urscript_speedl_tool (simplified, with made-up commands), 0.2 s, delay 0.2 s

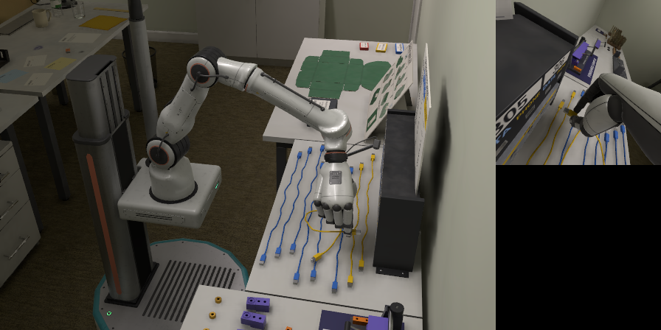R 252 1050 1252, 17 99 -4, -23 0 -97, 0, tips 22 52 175, 23 81 177, 10 65 89, -14 61 80, -31 60 72. Base. Camera 1144, -2 55 83, 100 3 0

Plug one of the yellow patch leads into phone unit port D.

speedl(in_tool([0.007, 0.001, -0.001, 0.00, 0.00, 0.00]), a=5)
rq_move(255)
set_thumb([0.000, 0.000, 0.000])
set_index([0.000, 0.000, 0.000])
set_middle([0.000, 0.000, 0.000])
set_ring([0.000, 0.000, 0.000])
set_little([0.000, 0.000, 0.000])
set_base([0.000, 0.000, 0.00])
